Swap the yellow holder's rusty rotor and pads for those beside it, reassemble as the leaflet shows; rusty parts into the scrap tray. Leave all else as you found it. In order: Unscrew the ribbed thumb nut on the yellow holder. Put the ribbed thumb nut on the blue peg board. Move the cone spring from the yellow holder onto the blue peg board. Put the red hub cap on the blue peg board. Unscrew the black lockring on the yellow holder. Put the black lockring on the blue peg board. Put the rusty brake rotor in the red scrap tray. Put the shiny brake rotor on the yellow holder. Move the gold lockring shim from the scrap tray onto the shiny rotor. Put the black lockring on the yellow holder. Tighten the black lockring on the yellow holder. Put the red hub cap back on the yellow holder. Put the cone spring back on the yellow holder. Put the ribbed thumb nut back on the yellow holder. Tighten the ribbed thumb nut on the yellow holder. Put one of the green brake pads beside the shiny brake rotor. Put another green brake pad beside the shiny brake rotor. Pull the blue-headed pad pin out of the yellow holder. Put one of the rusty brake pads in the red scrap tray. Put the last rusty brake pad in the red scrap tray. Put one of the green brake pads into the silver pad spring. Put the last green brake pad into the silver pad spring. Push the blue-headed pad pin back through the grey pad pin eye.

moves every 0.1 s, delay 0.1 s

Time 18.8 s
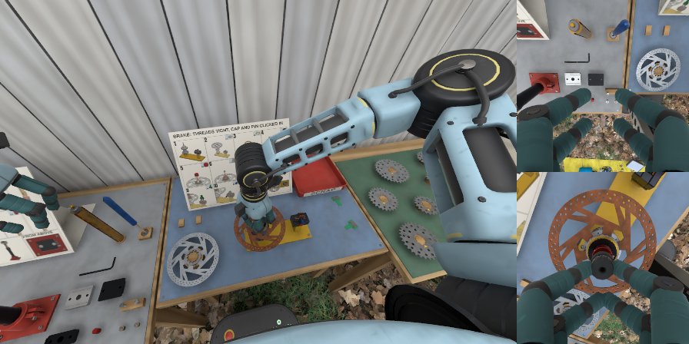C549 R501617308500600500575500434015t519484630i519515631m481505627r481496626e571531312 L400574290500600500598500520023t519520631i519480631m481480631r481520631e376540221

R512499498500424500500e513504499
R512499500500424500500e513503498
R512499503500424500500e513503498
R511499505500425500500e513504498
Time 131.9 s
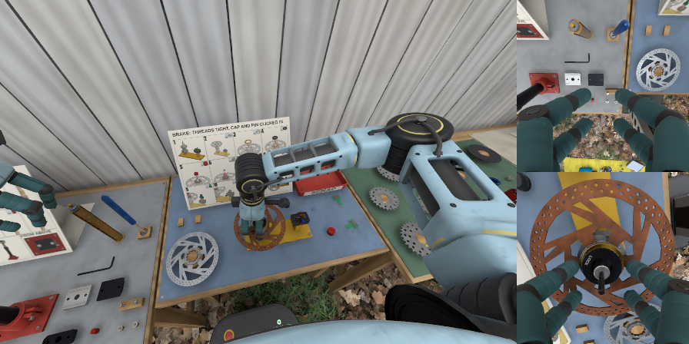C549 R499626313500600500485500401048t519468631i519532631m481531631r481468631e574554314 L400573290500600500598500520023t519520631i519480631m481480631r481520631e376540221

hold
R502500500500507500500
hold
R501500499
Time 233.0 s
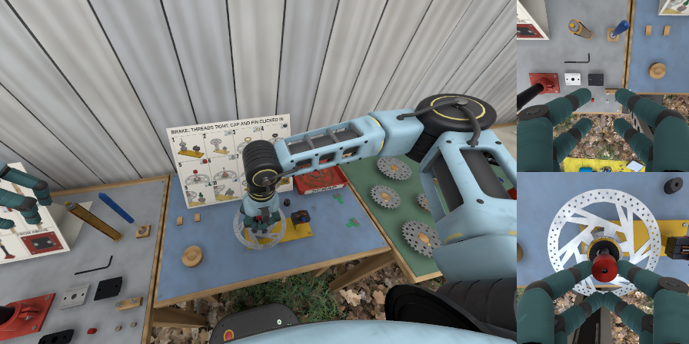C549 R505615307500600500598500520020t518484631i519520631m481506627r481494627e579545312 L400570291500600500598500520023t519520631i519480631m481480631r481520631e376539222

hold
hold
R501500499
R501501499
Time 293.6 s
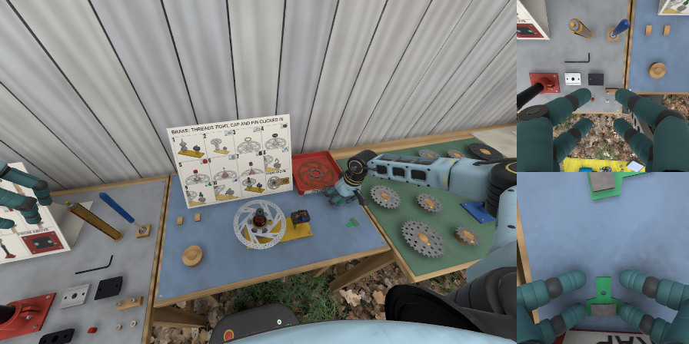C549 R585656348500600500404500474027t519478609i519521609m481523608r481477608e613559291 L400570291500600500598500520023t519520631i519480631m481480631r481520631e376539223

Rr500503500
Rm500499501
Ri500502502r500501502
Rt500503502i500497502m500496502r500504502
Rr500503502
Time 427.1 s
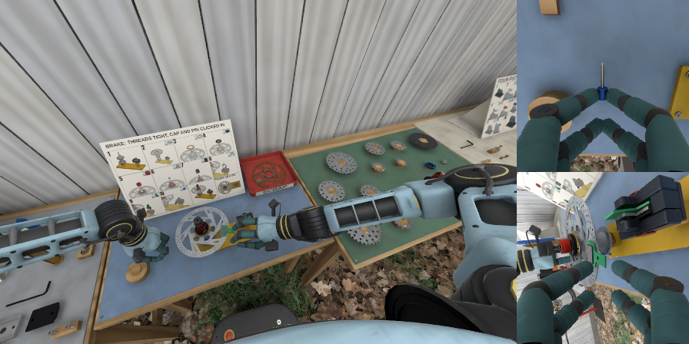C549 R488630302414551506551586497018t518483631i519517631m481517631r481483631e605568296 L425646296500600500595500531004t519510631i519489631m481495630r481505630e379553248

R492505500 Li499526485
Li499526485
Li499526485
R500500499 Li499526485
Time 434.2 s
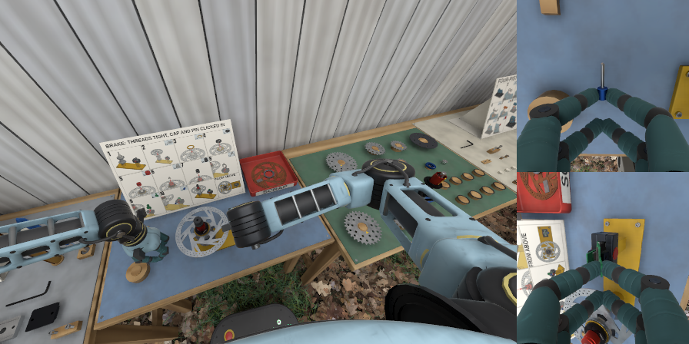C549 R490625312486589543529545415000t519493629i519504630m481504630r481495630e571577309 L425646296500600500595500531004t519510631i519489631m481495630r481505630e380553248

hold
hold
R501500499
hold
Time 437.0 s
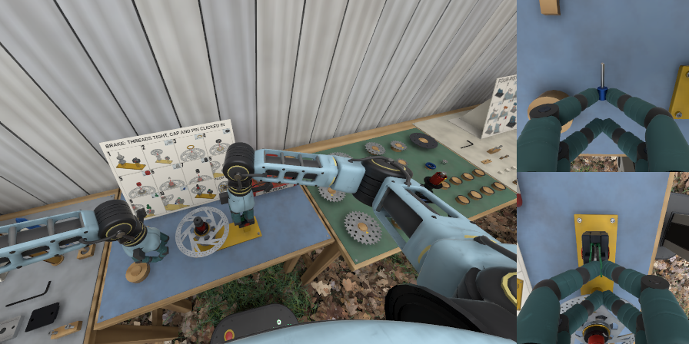C549 R490625316494600494533496406000t519493629i519504630m481504630r481495630e569577310 L425646296500600500595500531004t519510631i519489631m481495630r481505630e380553247

R498503498501500494500
R498502499501500495500
R499502499499500496500
R499502500498500497500
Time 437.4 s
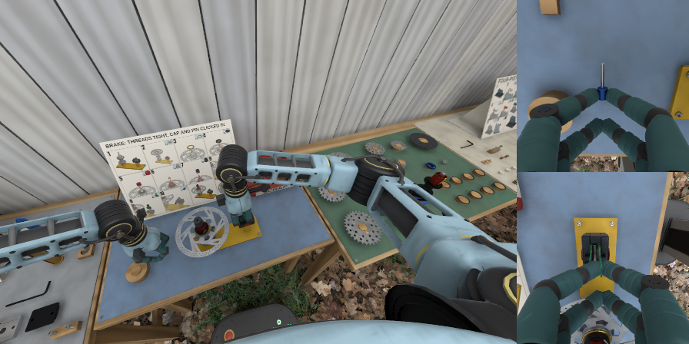C549 R489626316500600495533495406000t519493629i519504630m481504630r481495630e565576310 L425646296500600500595500531004t519510631i519489631m481495630r481505630e380553247

hold
R501500499
hold
hold
Rt500512494i500480488m500481488r500519488 L501482499
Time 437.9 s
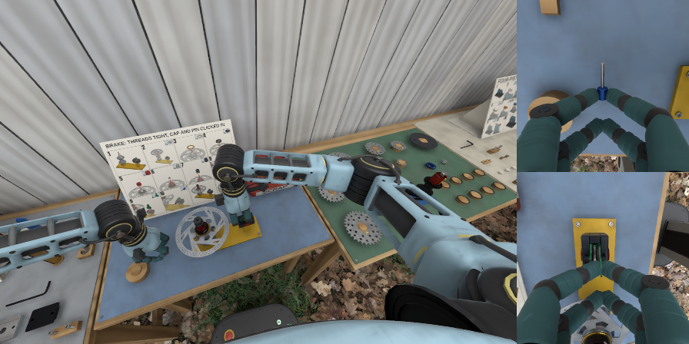C549 R489627316503600493532493406000t519493629i519504630m481504630r481495630e563576311 L425646296500600500595500531004t519510631i519489631m481495630r481505630e380553247

R501499499t500501500i500501500m500501500r500501500 L501464499
R501498499t500498500i500502500m500502500r500498500 L501442499
R501497500t500496500i500503500m500503500r500497500 L504430500e495478483
R501496500t500497500 L514426500
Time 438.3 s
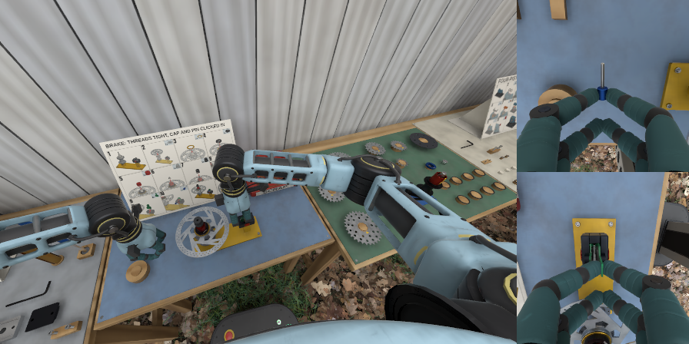C549 R489627316503600493532493406000t519492630i519506631m481507631r481494630e563576311 L425637296500600501595500531004t519510631i519489631m481495630r481505630e378551244

R502494500 L529430501
R503489500i500503500m500503500r500497500 L549447502
R509484501t500500501i500504501m500504501r500497501 L566466503
R527481504501501501500t500499501i500504501r500496501 L577483504e533480564
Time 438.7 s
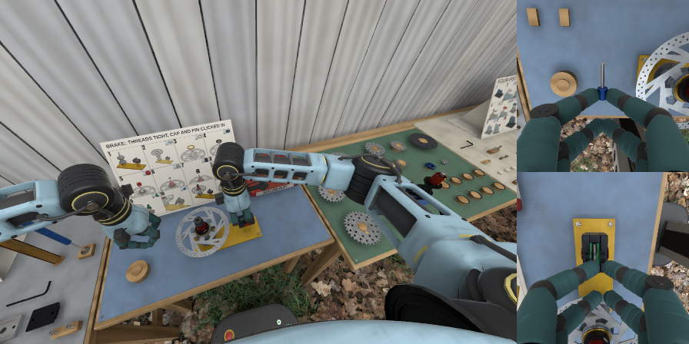C549 R489625316503600493532493406003t519489630i519508630m481508630r481491630e564576311 L432615297500600501595500531004t519510631i519489631m481495630r481505630e379544244

R548480508502501501500i500503501m500503501 L583493504e543483569
R564480510503501501500t500498500 L586497504e551488568
R572480511504501501500t500499500i500502500 L587499503e559492564
R574480511504501501500t500499501m500501500 L587499503
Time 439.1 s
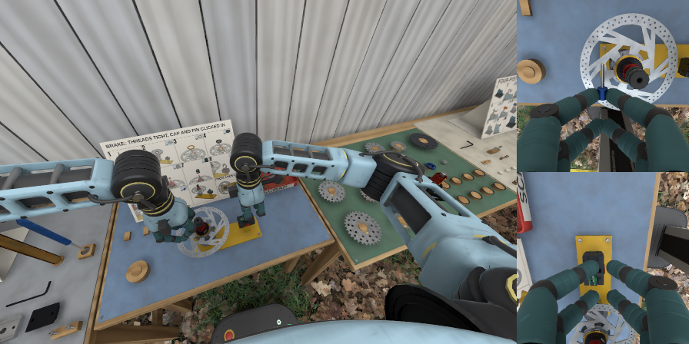C549 R501619318501600495532495405007t519488630i519512631m481512631r481488631e575573310 L457611298499600500595501531004t519510631i519489631m481495630r481505630e391538265

R570481510504500501500 L586500503
R551486507 L583505503
L577513502
R511496501 L558530501
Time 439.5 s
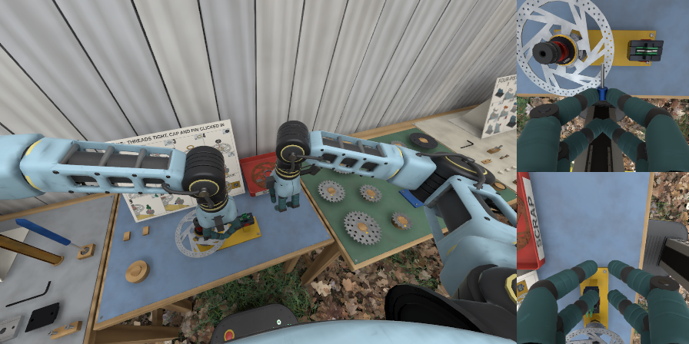C549 R522613322499600500531500405010t519487631i519513631m481513631r481488631e595568302 L483612300498600500595502531004t519510631i519489631m481495630r481505630e412537282

L536546500
L517553499
L506550499
L501535501
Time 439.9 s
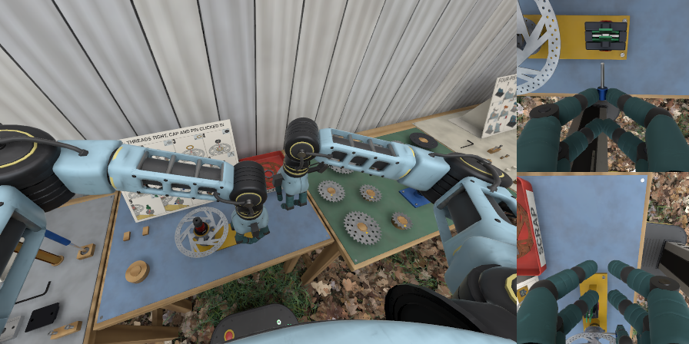C549 R524612322500600500531500405010t519487631i519513631m481513631r481488631e597567301 L498623301499600499595501531004t519510631i519489631m481495630r481505630e427544289

L499519503
L498508506
L497502506
L497501505
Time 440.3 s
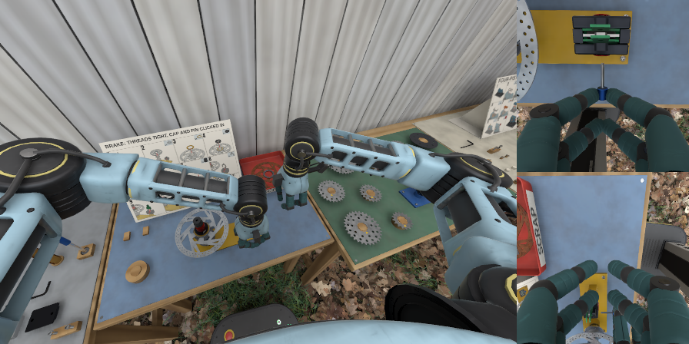C549 R525612322500600500531500405010t519487631i519513631m481513631r481488631e597567301 L498632302499600500595501531004t519510631i519489631m481495630r481505630e428549290

hold
hold
hold
hold
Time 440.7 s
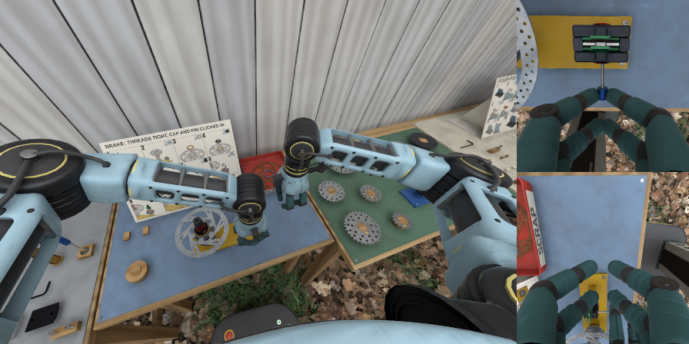C549 R525612322500600500531500405010t519487631i519513631m481513631r481488631e597567301 L498633303500600500595500531004t519510631i519489631m481495630r481505630e428549290

hold
hold
R498499499 L498499498
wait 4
L499499500
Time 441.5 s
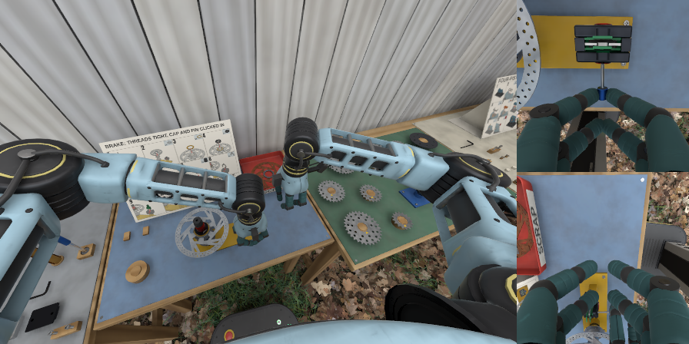C549 R524612322500600500531500405010t519487631i519513631m481513631r481488631e597567301 L497632303500600500595500531004t519510631i519489631m481495630r481505630e428549290

L499499501
L498499503
L498499503e501496500
L498499504e500498500
L498499504e500499500
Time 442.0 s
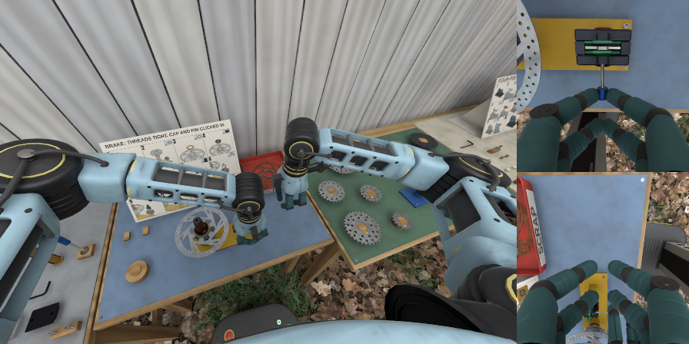C549 R524612322500600500531500405010t519487631i519513631m481513631r481488631e597567301 L497632304500600500595500531004t519510631i519489631m481495630r481505630e428549290

hold
hold
hold
hold
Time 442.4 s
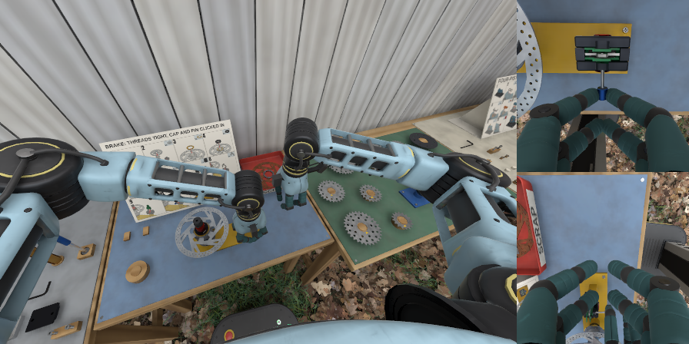C549 R524612322500600500531500405010t519487631i519513631m481513631r481488631e597567301 L497632305500600500595500531004t519510631i519489631m481495630r481505630e428549290

L499500500
L498500501
L498500502
L498499502
L498499503
L498499503
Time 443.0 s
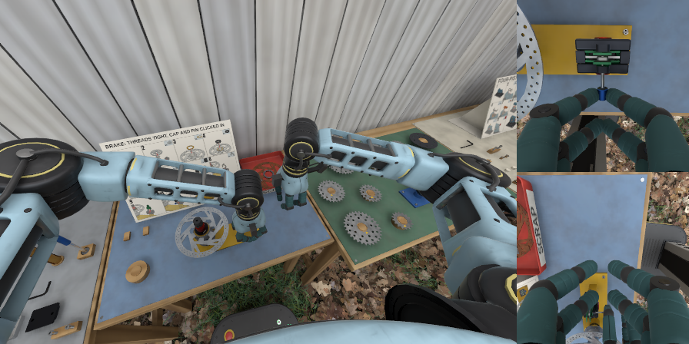C549 R524612322500600500531500405010t519487631i519513631m481513631r481488631e597567301 L496632306500600500595500531004t518510631i519489631m481495630r481505630e427549290

L498500504
L498500504
hold
hold
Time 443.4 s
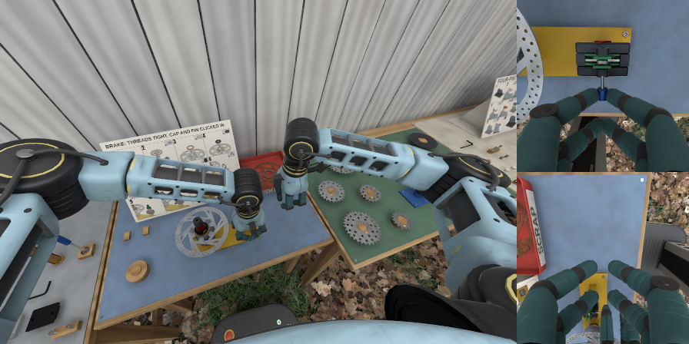C549 R524612322500600500531500405010t519487631i519513631m481513631r481488631e597567302 L496632307500600500595500531004t518510631i519489631m481495630r481505630e427549290

hold
hold
L499499500t500483492i499529483m500522487r500479487
L498499502t500482491i499531481m500524485r500477485
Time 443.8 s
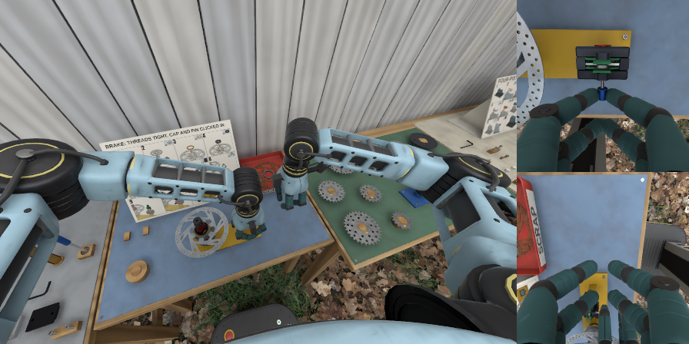C549 R524612322500600500531500405010t519487631i519513631m481513631r481488631e597567301 L496632307500600500595500531004t518510631i519489631m481495630r481505630e427549290

L498499503t500481491i499531480m500524484r500476485
L498500503i499531480
L498500504i499531480
L497500504i499531481
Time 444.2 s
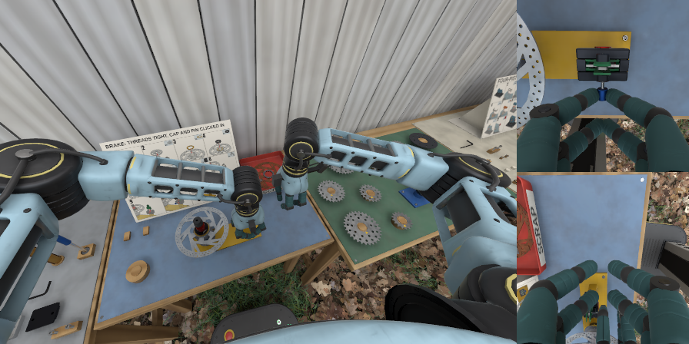C549 R524612322500600500531500405010t519487631i519513631m481513631r481488631e597567302 L496632308500600500595500531004t518510631i519489631m481495630r481505630e427549290

L497500505
L497500506
L497500507
L497500508
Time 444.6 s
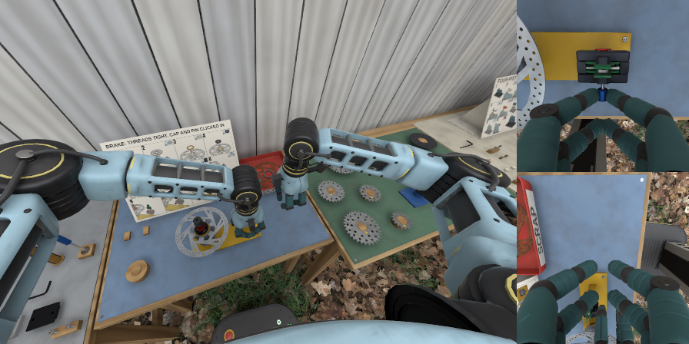C549 R524612323500600500531500405010t519487631i519513631m481513631r481488631e597567302 L495632309500600500595500531004t518510631i519489631m481495630r481505630e427549290

L497500508i499531481
L497500505i499531481
L498499503i499531481
Li499531481
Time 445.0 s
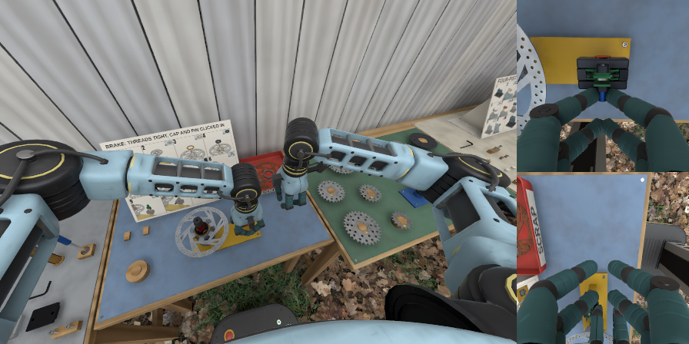C549 R524612322500600500531500405010t519487631i519513631m481513631r481488631e597567302 L495632311500600500595500531004t518510631i519489631m481495630r481505630e427550290

Li499531481
Li499531481
Li498531481
Li498531481
L499500502t501481491i498531481
L499500500i498531481
L500500499i498531481
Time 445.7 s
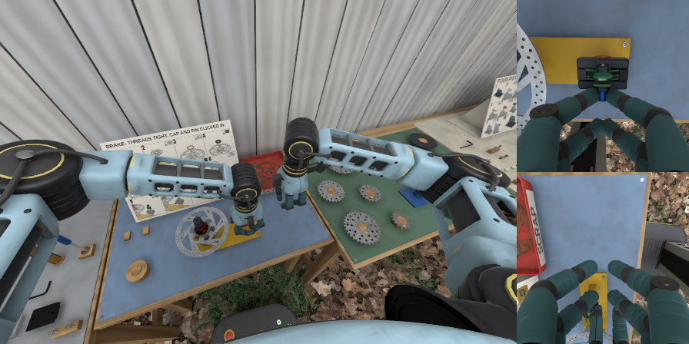C549 R524612323500600500531500405010t519487631i519513631m481513631r481488631e597567302 L495632311500600500595500531004t518510631i519489631m481495630r481505630e427550290

L500500498i498531481
L500500498i498531481
Li498531481
Li498531481
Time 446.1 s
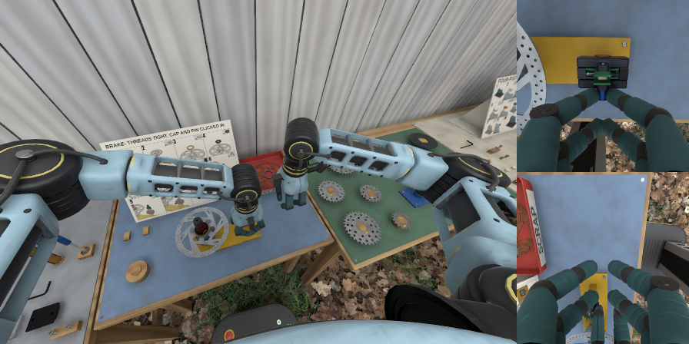C549 R524612322500600500531500405010t519487631i519513631m481513631r481488631e597567302 L495632310500600500595500531004t519510631i519489631m481495630r481505630e427549290

Li498531481
Li498531481
Li498531481
Rt500495500i500505500m500506500r500494500 Lt500486493i498524486m500518489r500482489
R500493499t500483500i500517500m500517500r500482500 Lt500495498i499509496m500507497r500493497
R500486499t500481500i500519500m500520500r500480500 L499499498t500501500i500499500m500499500r500501500
R499481499i500516500 L500494498t500503500i500497500m500497500r500503500
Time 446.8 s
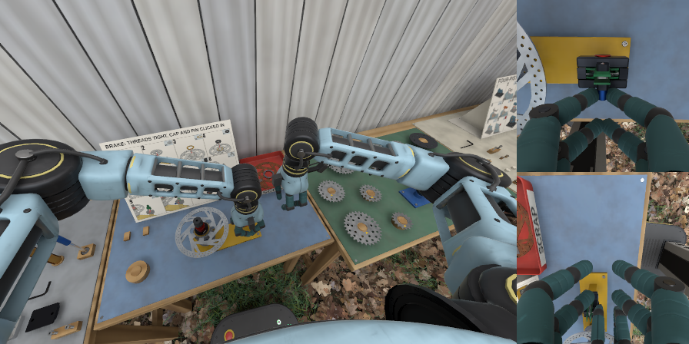C549 R524612322500600500531500405027t519478632i519521631m481521631r481479631e597567301 L495632310500600500595500531006t519510632i519488631m481494630r481506630e427549290

R499479498 L500487498t500505500i500495500m500495500r500505500
R499478498 L501474495t500516499i500484499m500483500r500517500
R499477498m500501500 L502461491t500521500i500479500m500476501r500524501
R499477499 L502450488i500483500m500478501
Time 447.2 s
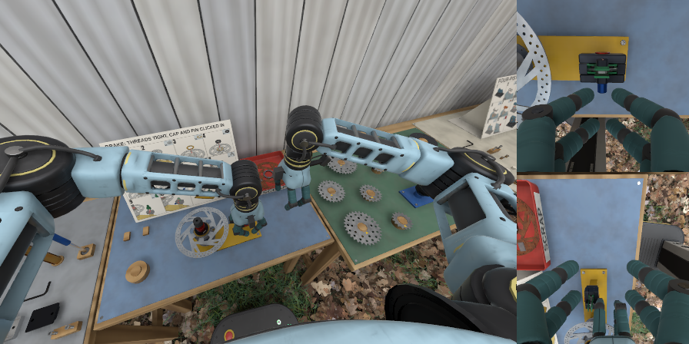C549 R524605322500600500531500405049t519468632i519533631m481533631r481467631e597565302 L496627309500600500595500531024t519520631i519480632m481485631r481515631e426548289

R499478499e498490504 L500445485t500509499m500486500r500514500
R500478499e498485504 L492445484i500497500
R500479499e501482503 L482447483
R500484499e501485502 L469453483
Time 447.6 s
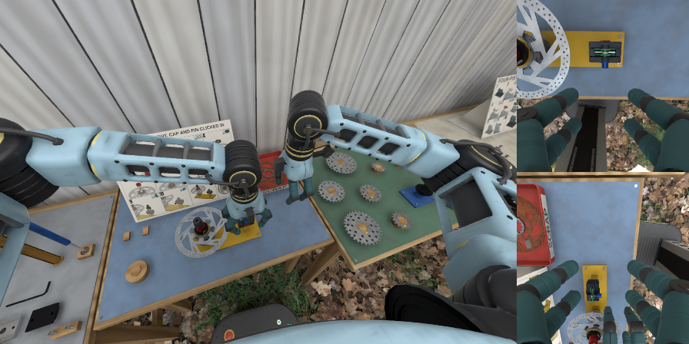C549 R524598322500600500531500405049t519467632i519533631m481533631r481467631e596562303 L495610305500600501595500531050t519533631i519467632m481468631r481532631e423539287

Re501490501 L459460484
L452467484
L448471485
L447473485e454490463
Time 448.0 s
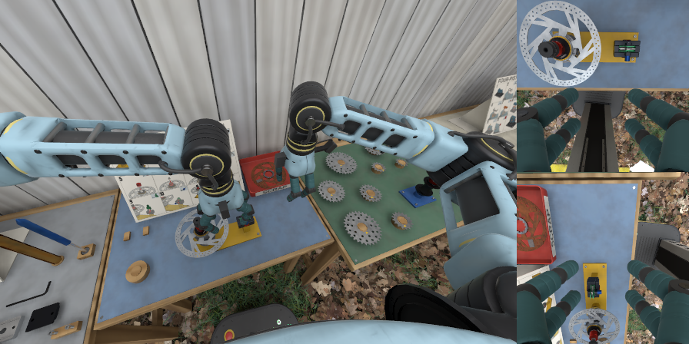C549 R525595322500600500531500405049t519467632i519533631m481533631r481467631e597558304 L482598300501600501595499531050t519533630i519467632m481467631r481533631e411533281

L449475485
L463482489
L479489493
hold
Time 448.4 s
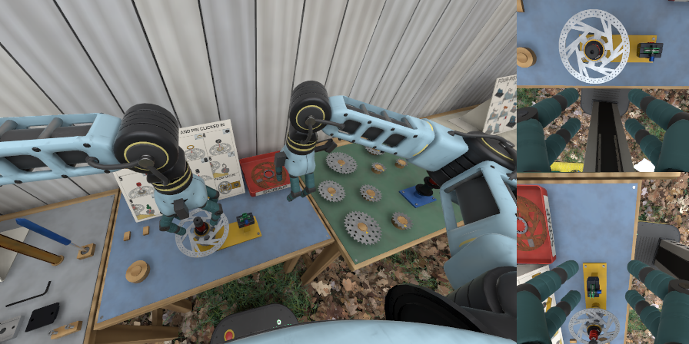C549 R525595322500600500531500405049t519467632i519533631m481533631r481467631e597557304 L468590297501600501595499531050t519533630i519467632m481467631r481533631e397530270

hold
R500500499 L499500499
hold
hold
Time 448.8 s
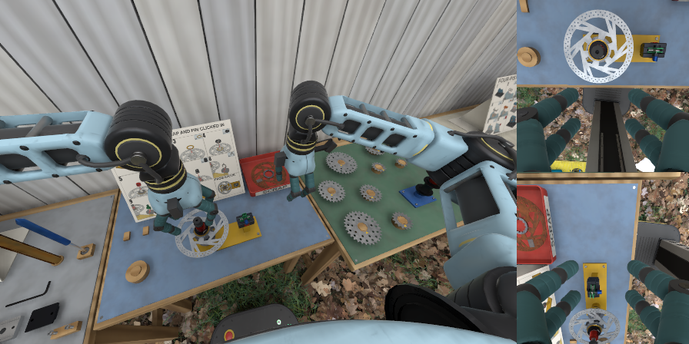C549 R524595322500600500531500405049t519467632i519533631m481533631r481467631e596557304 L467590296500600500595500531050t519533630i519467632m481467631r481533631e396530268

hold
hold
hold
hold
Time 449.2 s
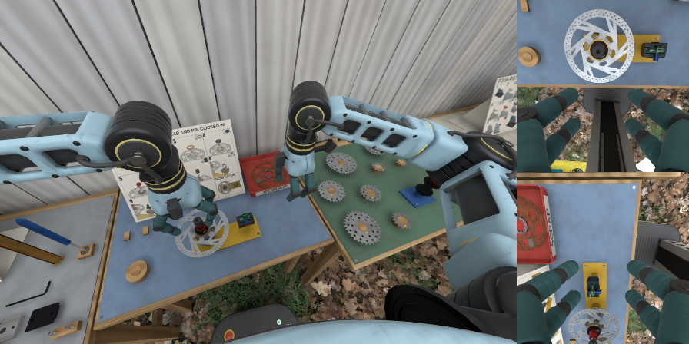C549 R524595322500600500531500405049t519467632i519533631m481533631r481467631e596558304 L467590296500600500595500531050t519533630i519467632m481467631r481533631e396530268

hold
hold
hold
hold
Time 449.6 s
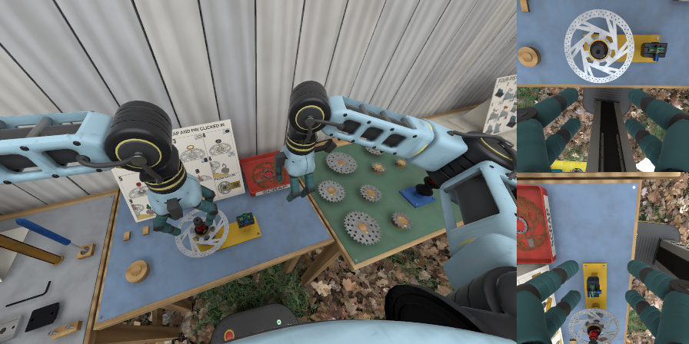C549 R524595322500600500531500405049t519467632i519533631m481533631r481467631e596558304 L467590296500600500595500531050t519533630i519467632m481467631r481533631e396530268

done
